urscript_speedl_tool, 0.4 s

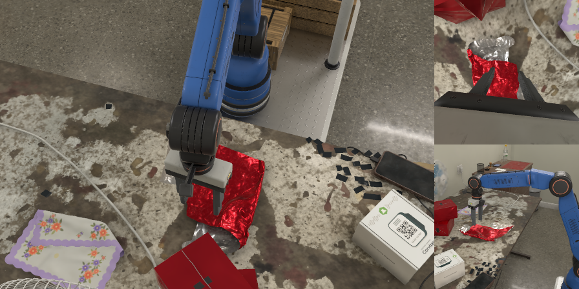R -37 1111 589, 1 100 -2, -93 2 37, 68. Camera 1914, 0 83 56, 100 0 0

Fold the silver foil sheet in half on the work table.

speedl(in_tool([-0.075, -0.103, -0.183, -0.03, 0.00, -0.12]), a=5)
rq_move(44)
